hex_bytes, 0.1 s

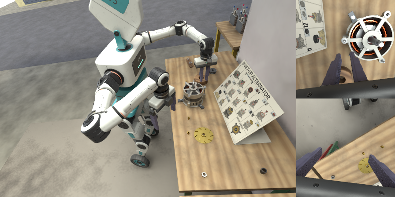R -20 639 484, 0 100 0, 66 0 76, 128. L 259 733 843, 1 100 0, -99 1 -10, 24. Base. Camera 887, -12 71 70, 99 16 0

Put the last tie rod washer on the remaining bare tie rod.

8008008008008008000006D37EE81C800800800C09800800800
